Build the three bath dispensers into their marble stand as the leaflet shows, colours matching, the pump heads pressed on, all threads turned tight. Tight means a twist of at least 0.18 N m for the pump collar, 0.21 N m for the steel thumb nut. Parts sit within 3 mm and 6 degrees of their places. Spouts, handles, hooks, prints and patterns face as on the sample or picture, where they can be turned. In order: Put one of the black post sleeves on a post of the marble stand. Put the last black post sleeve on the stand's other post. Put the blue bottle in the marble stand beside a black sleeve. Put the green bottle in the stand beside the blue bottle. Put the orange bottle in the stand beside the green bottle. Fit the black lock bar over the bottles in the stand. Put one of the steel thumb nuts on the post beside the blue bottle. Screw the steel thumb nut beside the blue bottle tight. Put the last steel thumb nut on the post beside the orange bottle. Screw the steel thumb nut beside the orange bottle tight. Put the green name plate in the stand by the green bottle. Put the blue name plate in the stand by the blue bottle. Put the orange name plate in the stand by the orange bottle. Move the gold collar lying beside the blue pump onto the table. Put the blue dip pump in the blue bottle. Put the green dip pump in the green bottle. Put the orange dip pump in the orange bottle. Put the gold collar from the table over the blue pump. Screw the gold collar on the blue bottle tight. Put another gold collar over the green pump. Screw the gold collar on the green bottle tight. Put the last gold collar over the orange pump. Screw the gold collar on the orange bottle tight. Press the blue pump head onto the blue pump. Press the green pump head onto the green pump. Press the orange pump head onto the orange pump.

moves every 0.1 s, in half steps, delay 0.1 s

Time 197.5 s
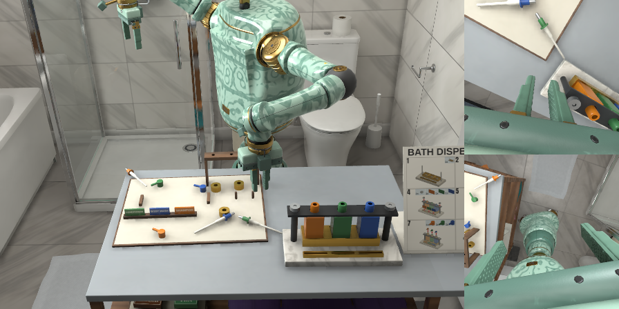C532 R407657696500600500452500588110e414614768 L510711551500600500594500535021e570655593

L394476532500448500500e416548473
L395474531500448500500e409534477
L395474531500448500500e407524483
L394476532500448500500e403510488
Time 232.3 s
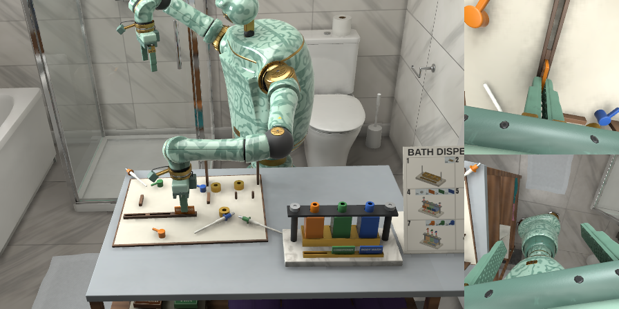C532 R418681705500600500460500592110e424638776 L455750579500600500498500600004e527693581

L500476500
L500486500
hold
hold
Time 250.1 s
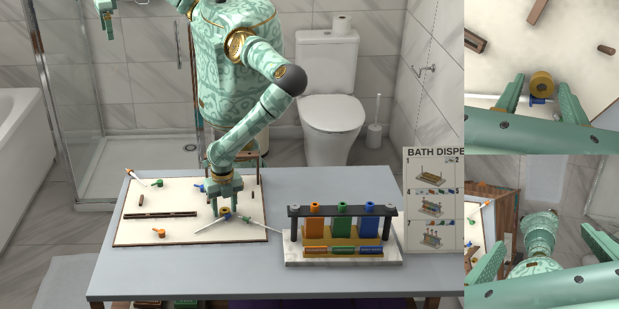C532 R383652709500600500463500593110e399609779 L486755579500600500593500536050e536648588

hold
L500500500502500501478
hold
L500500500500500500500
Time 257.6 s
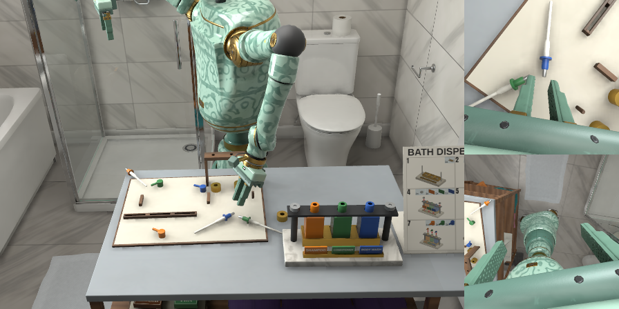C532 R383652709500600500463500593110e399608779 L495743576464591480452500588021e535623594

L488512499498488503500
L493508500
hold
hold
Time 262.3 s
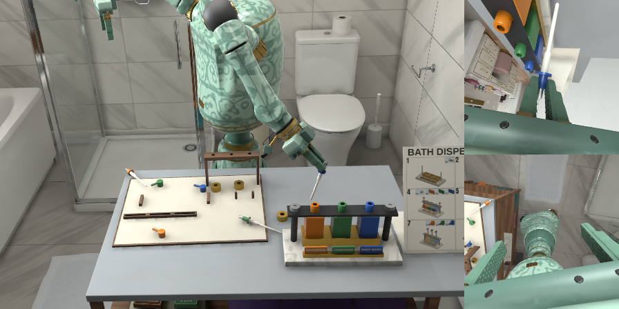C532 R383652709500600500463500593110e399609779 L560702561568568474536499593012e489605601

L553464484487522474500
L545468485487520476500
L531476490492516484500
L517486493495510489500
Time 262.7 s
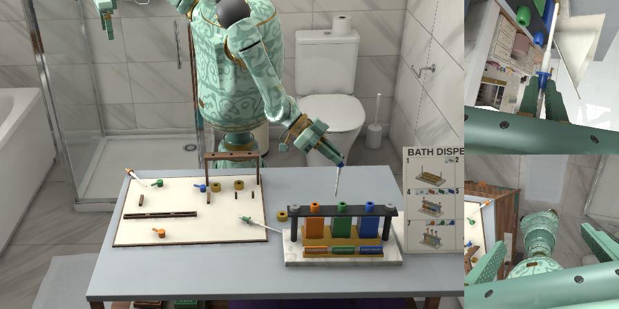C532 R383652709500600500463500593110e399609779 L570695557574553459549500587012e498604601

L507494497
hold
hold
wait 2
L501486498
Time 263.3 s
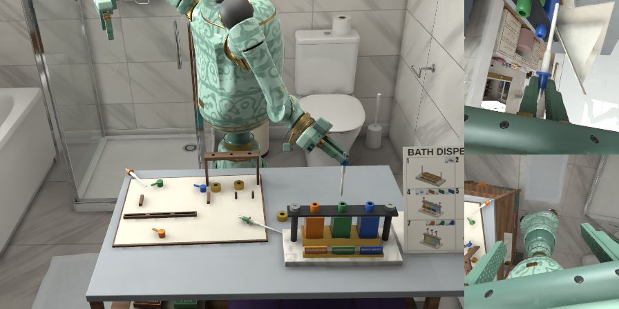C532 R383652709500600500463500593110e399609779 L572694557574550456552499586012e500604601

L506472495
L518462486
L530462475
L548472460
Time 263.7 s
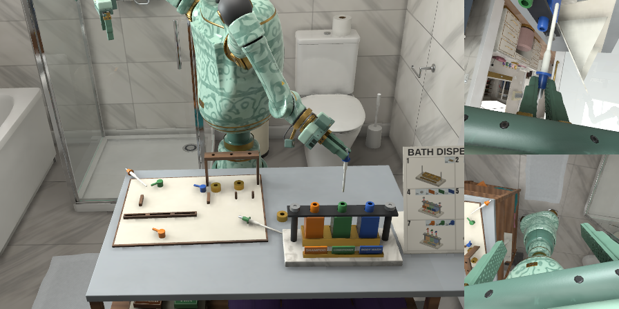C532 R383652709500600500463500593110e399609779 L573689555574550456552499586012e499601603

L560488450
L559502451e532530472
L548510460498500499500e529532474
L529514476e523524482
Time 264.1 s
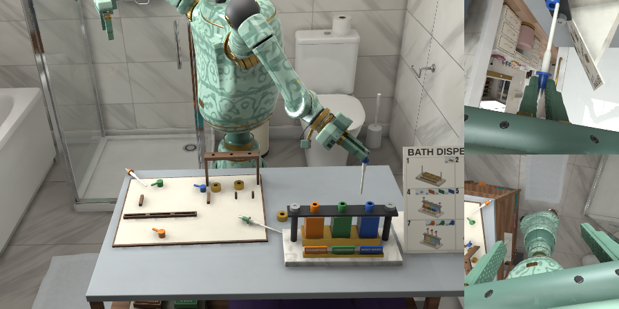C532 R383652709500600500463500593110e399609779 L584686546574551456551499586012e505604599

L514516490e515516489
L505510496e507508493
Le502504497
hold
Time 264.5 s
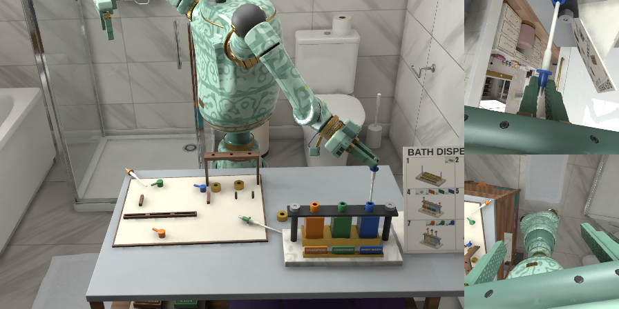C532 R383652709500600500463500593110e399608779 L588689542574550456551500586012e508608596

hold
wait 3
L502502501
L500504500
L500508500
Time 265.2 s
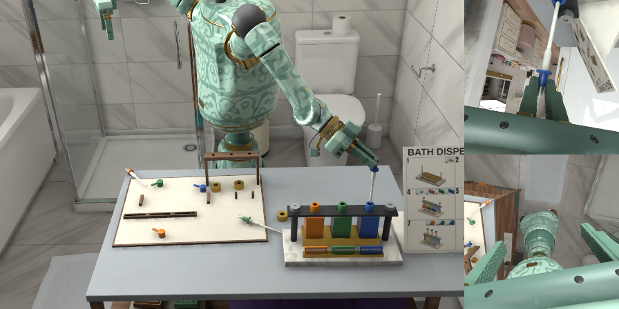C532 R383652709500600500463500593110e399608779 L588689542574550456551500586012e508609596

L502510501
L502512501
L500508500
L499504502
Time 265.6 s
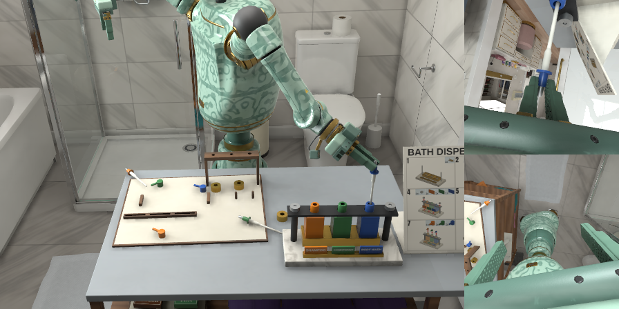C532 R383652709500600500463500593110e399608779 L589692542574550456551500586012e509610596

hold
hold
hold
L500514500
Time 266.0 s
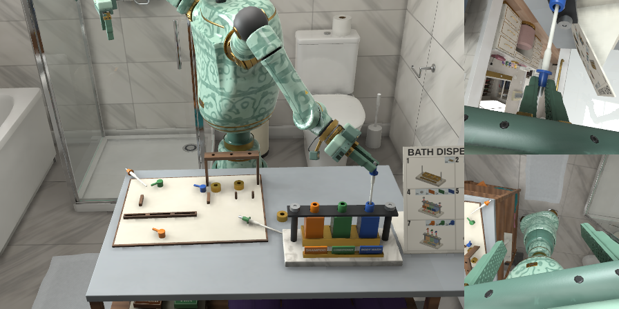C532 R383652709500600500463500593110e399608779 L588692542574550456551500586012e509610595

L500530500
L502550501
L503566500
L500566500
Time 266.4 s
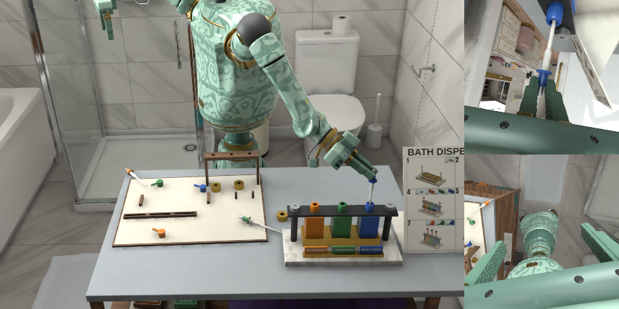C532 R383652709500600500463500593110e399608779 L588700542574550456551500586012e512614593

L500558500
L499552502
L499548502
L500536500
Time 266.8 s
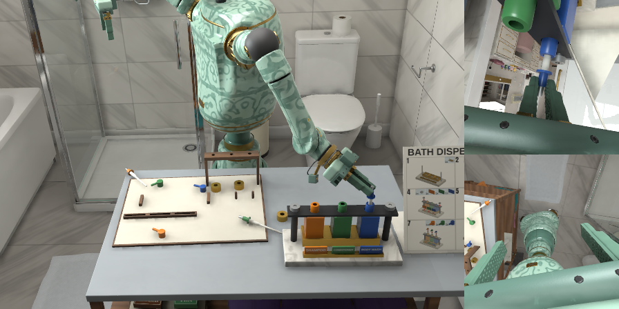C532 R383652709500600500463500593110e399608779 L588713542575550456551500586012e516622589

L500524500500500500510
L499512502500500500509
hold
hold
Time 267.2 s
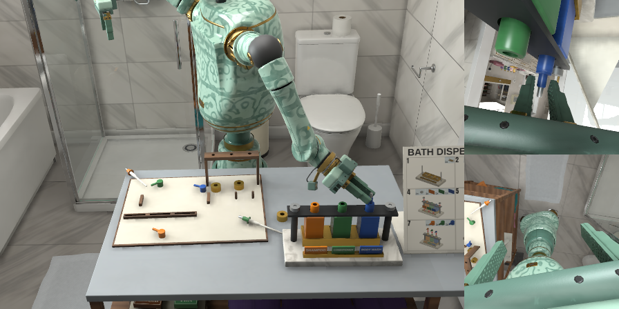C532 R383652709500600500463500593110e399608779 L588717542575550456551500586021e519627588

hold
hold
L500482500
L500464500e483476507
L499446502e475464511
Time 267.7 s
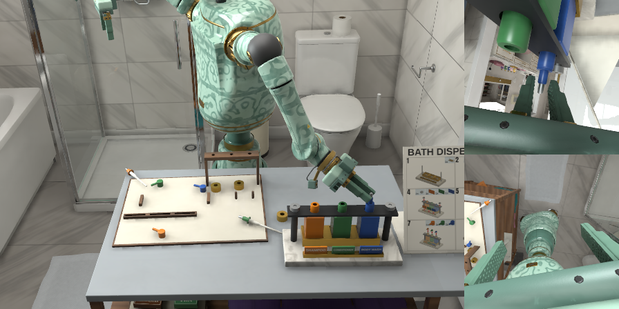C532 R383652709500600500463500593110e399608779 L588715542575550456551500586021e518626588

L489436505500500503507e470452518
L465450512504500505500
L438476522504498508500
L414506527506496512500
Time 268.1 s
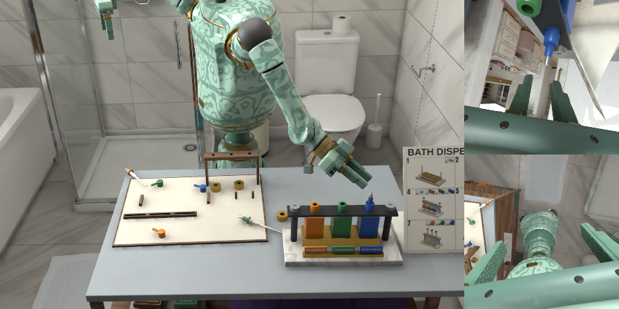C532 R383652709500600500463500593110e399608779 L583704544573552456551500586028e512616592

L400528530508496513500
L396542532510496514500
L397548535510496517500e455498505
L397550535510496517500
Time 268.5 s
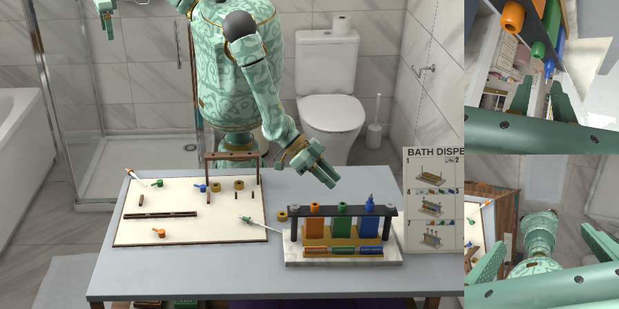C532 R383652709500600500463500593110e399608779 L562710551569561461549500587028e502612595

L397552535508496516500e483500503
L398552533508496516500e503502500
L397550535509496519500e515504496
L398548533510496517500e521510491
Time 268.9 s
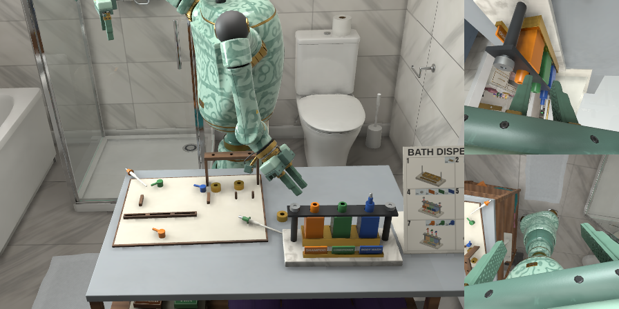C532 R383652709500600500463500593110e399609779 L541720558562571467547500588028e497612595

L395550533508496516500
L395550533507496517500
L398548533507496517500
L401548533507496517500
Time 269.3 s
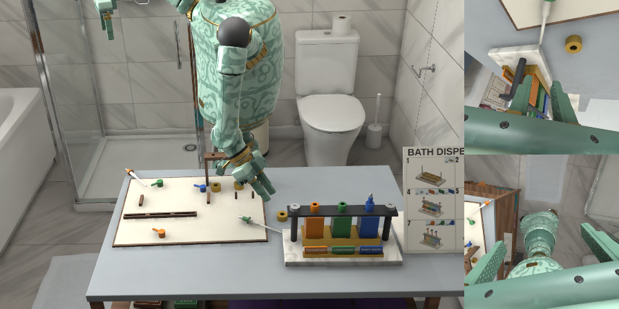C532 R383652709500600500463500593110e399608779 L518731565554580473544500590028e498615593

L406548532508496516500
L424544524507496515500
L440540519505498511500
L465532512503498507500
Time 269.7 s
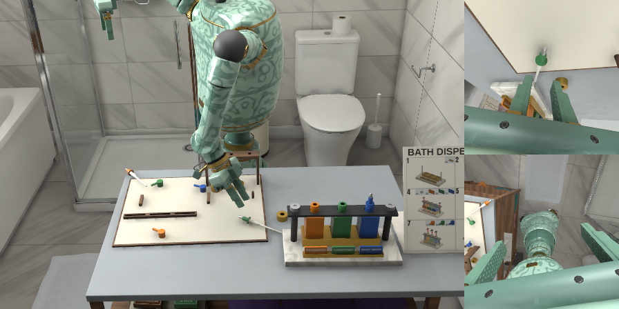C532 R383652709500600500463500593110e399608779 L500740571547586479542500591028e496623590

L484524506
L496514502500500503500
L500504500
hold
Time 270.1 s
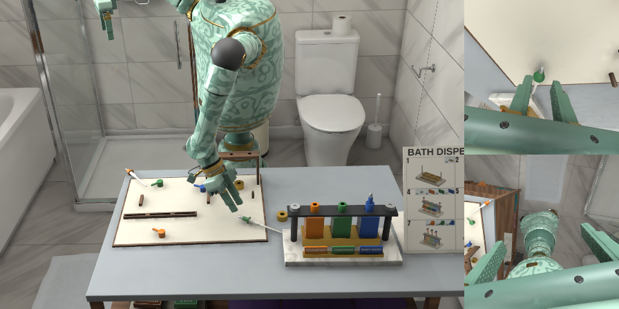C532 R383652709500600500463500593110e399608779 L497745572545587480541500591028e494628588

hold
L508512496
L513524492
L520534489
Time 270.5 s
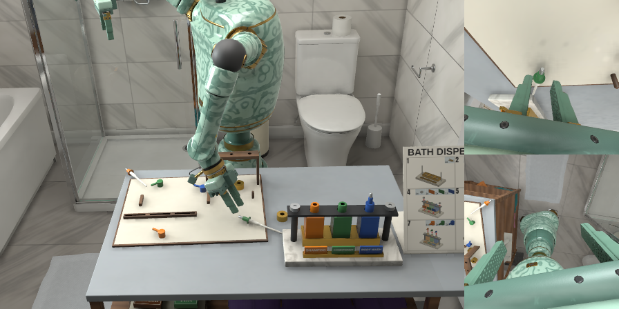C532 R383652709500600500463500593110e399608779 L498746571545587480541500591028e495629588

L523540489
L519534491
L512520494
L506508499
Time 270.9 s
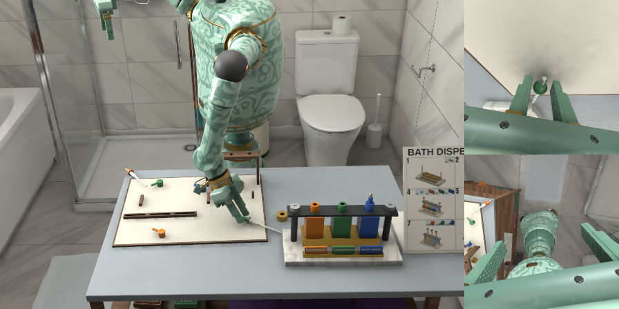C532 R383652709500600500463500593110e399609779 L501754569545587480541500591028e496636586

hold
hold
L500500500502500501480
hold
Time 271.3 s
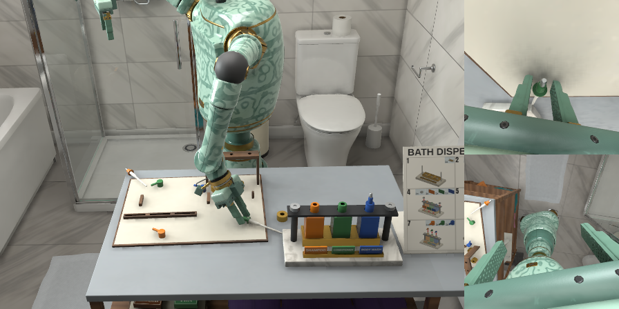C532 R383652709500600500463500593110e399608779 L502754569545587480541500591028e496637585

hold
hold
L502498501
L502488501
L500478500
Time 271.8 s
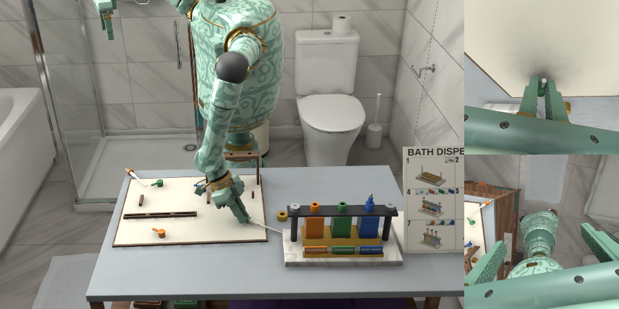C532 R383652709500600500463500593110e399608779 L502754569544588480541499591012e497636585

L500466500
L502462501
L502468501
L502480501498498499500
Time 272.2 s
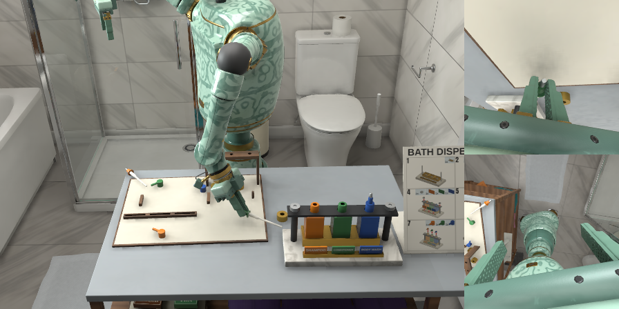C532 R383652709500600500463500593110e399608779 L502747569544588480541500591012e498631587

L500490500
L500496500500500500500
hold
L502500501
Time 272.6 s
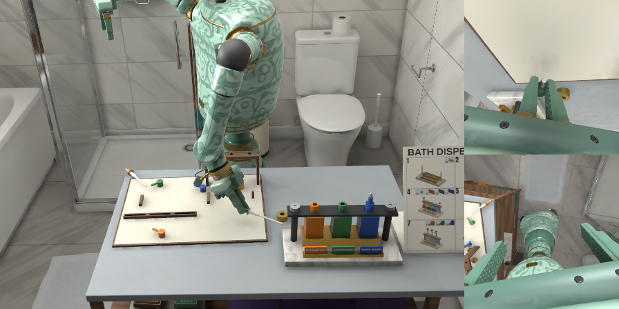C532 R383652709500600500463500593110e399608779 L502745569544587480541500591012e498628587

hold
hold
L500500500
L499500502e492500501
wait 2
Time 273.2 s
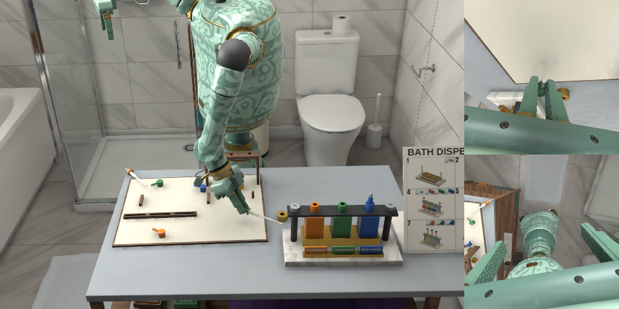C532 R383652709500600500463500593110e399609779 L502746569544588480541500591012e498628587

hold
hold
L500484500
L500466500
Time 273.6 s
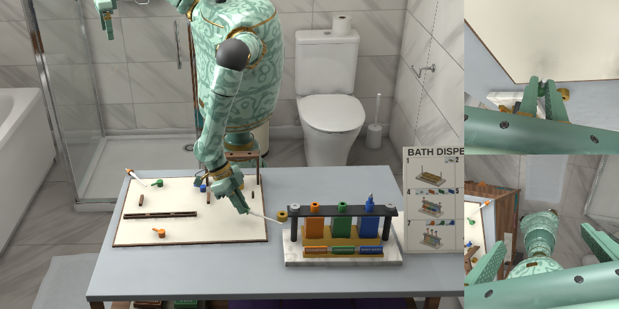C532 R383652709500600500463500593110e399609779 L502745569544587480541500591012e497628588

L500442500
L502422501500498500500
L500406503500488503500
L500402503503476507500
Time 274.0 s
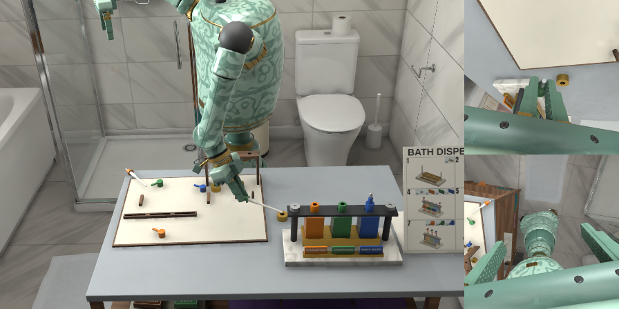C532 R383652709500600500463500593110e399609779 L502732569543588481540500592012e500618591

L499410504506458516500
L501428506505444523500
L503438502503436527500
L506442499500434527500
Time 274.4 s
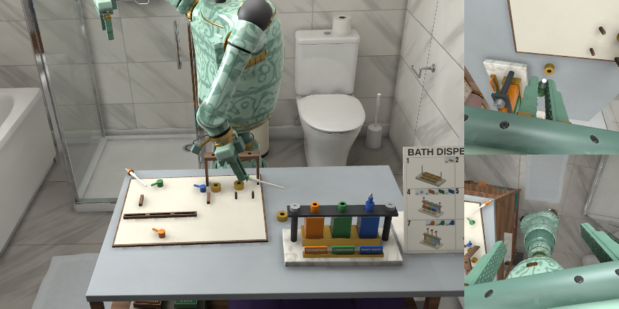C532 R383652709500600500463500593110e399609779 L501716570537593494514501599012e513605599

L509442494498434528500
L515444489493436527500
L524448483490436525500
L532456479487436522500
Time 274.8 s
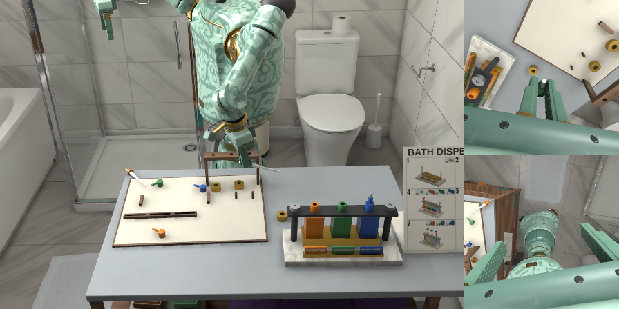C532 R383652709500600500463500593110e399609779 L504703568514599505461500592012e528600606

L537462472484434523500
L542466469481434521500
L548472468477436518500
L549478466477438515500
